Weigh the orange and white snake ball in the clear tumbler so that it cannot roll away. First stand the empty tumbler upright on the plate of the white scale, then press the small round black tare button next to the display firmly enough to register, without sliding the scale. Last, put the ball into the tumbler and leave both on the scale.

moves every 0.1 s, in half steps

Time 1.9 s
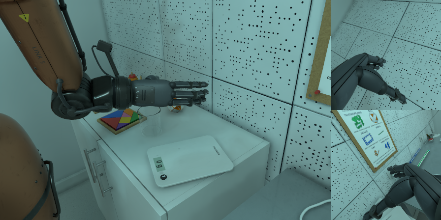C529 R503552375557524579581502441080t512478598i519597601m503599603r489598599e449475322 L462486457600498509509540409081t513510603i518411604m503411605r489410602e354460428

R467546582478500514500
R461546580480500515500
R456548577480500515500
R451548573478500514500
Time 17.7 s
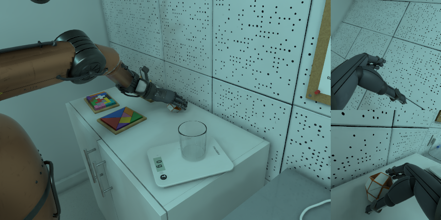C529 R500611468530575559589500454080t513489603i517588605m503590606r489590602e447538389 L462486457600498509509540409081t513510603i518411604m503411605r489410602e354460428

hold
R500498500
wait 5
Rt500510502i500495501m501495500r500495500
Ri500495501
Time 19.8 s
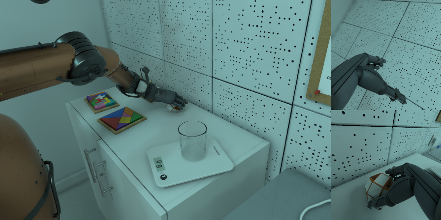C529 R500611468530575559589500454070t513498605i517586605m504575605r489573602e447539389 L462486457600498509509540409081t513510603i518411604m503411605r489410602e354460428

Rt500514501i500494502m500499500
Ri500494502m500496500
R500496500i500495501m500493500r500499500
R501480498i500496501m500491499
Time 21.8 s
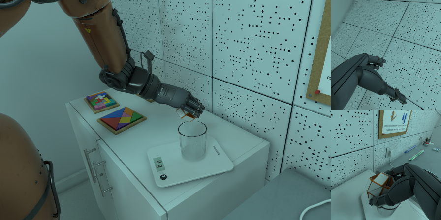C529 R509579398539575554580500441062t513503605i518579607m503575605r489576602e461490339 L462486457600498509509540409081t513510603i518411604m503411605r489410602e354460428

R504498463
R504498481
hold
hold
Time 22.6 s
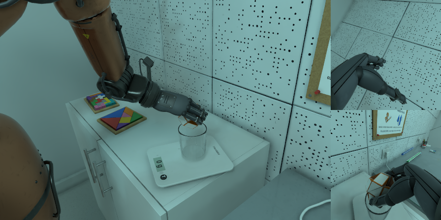C529 R510581393544573552580495440062t513503605i518579607m503575605r489576602e461490337 L462486457600498509509540409081t513510603i518411604m503411605r489410602e354460428

R498520503497500483500i499500500m501494500
R495524504498500482500
R496528502499500484500
R497528500500500490500
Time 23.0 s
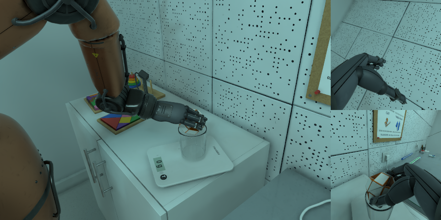C529 R510587394552568551579485440062t513504605i517580607m504576605r489576602e465498342 L462486457600498509509540409081t513510603i518411604m503411605r489410602e354460428

R500522500
R500512500
hold
hold
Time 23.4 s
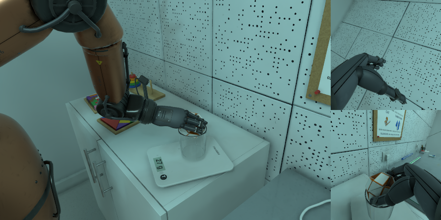C529 R510589394553568551578484440062t513504605i517580607m504576605r489576602e466501344 L462486457600498509509540409081t513510603i518411604m503411605r489410602e354460428

Rt500507500m500495500
Rt500502500m500498500
Rt500499500i500501500m500501500r500501500
Rt500497500i500502500m500503500r500504500
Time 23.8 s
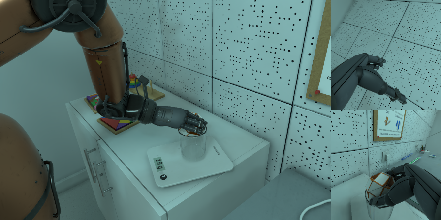C529 R510589394553568551578485440064t513502605i517581607m503577606r489576602e466501344 L462486457600498509509540409081t513510603i518411604m503411605r489410602e354460428

Rt500495501m500505500r500506500
Rt500488498i500505498m500514499r500513500
R498500499i501507498m500511500
Rt500493498i501509497
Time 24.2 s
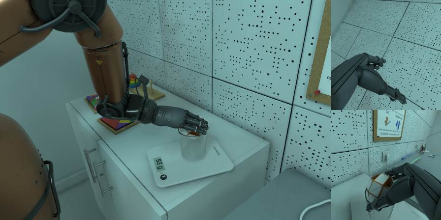C529 R510589394553568551578485440080t512492604i517584606m503589605r489589603e466501344 L462486457600498509509540409081t513510603i518411604m503411605r489410602e354460428

Ri501507498
hold
hold
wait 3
R498498499
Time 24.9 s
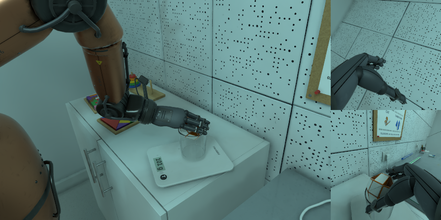C529 R510589394553568551578485440080t512490603i518589604m503590606r489589602e466501344 L462486457600498509509540409081t513510603i518411604m503411605r489410602e354460428

R495490494
R488478486
R478464479
R472454473
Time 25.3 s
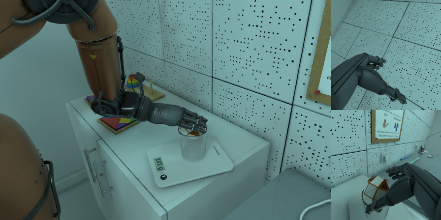C529 R507585391553568551578485440080t512490603i518589604m503590606r489589602e464496341 L462486457600498509509540409081t513510603i518411604m503411605r489410602e354460428

R467444467
R464440465
R467444470
R473452476
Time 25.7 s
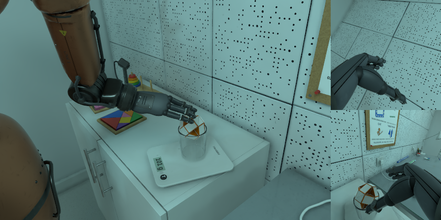C529 R500573384553568551578484440080t512490603i518589604m503590606r489589602e457484334 L462486457600498509509540409081t513510603i518411604m503411605r489410602e354460428

R481466482
R488478486
R495488494
hold
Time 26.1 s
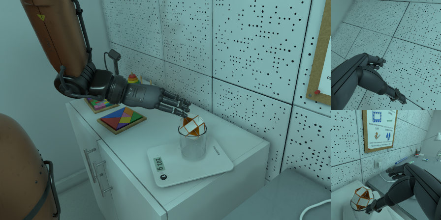C529 R497567381553568551578484440080t512490603i518589604m503590606r489589602e453479331 L462486457600498509509540409081t513510603i518411604m503411605r489410602e354460428

hold
hold
hold
hold
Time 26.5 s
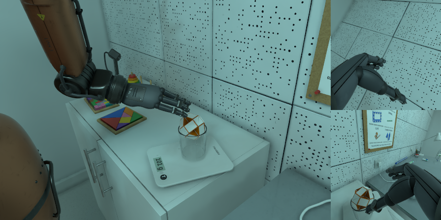C529 R497567381553568551578484440080t512490603i518589604m503590606r489589602e453479331 L462486457600498509509540409081t513510603i518411604m503411605r489410602e354460428

hold
hold
hold
hold
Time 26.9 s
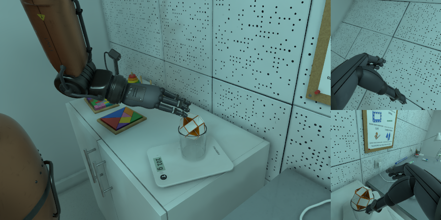C529 R497567381553568551578484440080t512490603i518589604m503590606r489589602e453479331 L462486457600498509509540409081t513510603i518411604m503411605r489410602e354460428

done
